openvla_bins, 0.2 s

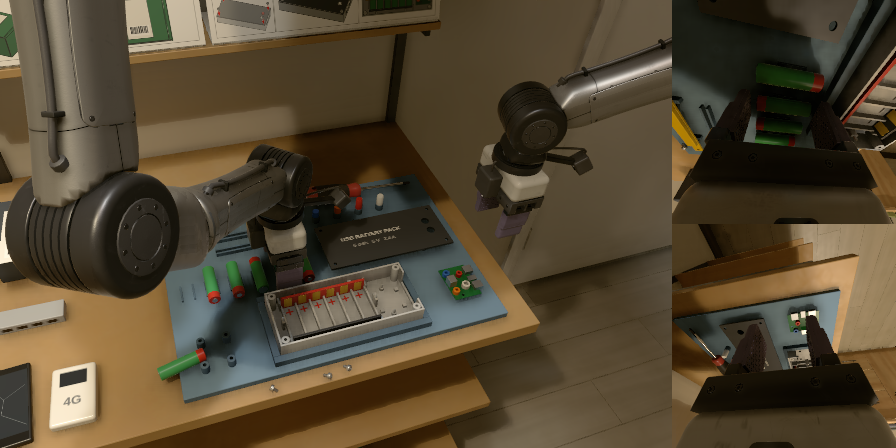R 246 -14 842, -4 72 70, 32 67 -67, 51. L -85 59 869, -4 72 69, 32 67 -67, 75. Base. Camera 688, 4 -72 -69

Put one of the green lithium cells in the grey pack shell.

128 128 128 128 128 128 137 128 128 128 129 127 129 95 128 128 128
